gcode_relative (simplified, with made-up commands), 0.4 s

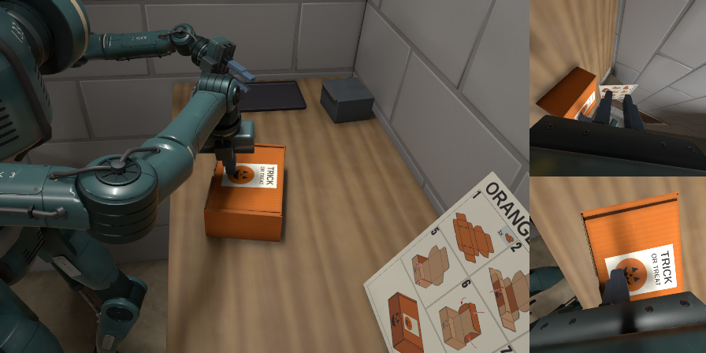R 409 184 87, 5 22 -97, 99 10 7, 0. L 407 397 172, 84 -49 -22, 27 4 96, 20. Base. Camera 552 -490 660, -8 75 -65, 99 14 4

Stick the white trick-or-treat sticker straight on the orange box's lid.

T1 G91 G1 X0.3 Y-0.4 Z8.8 A0.2 B0.1 C0.0 S0.0
T2 G91 G1 X-0.3 Y6.9 Z7.8 A0.0 B0.0 C0.0 S29.1
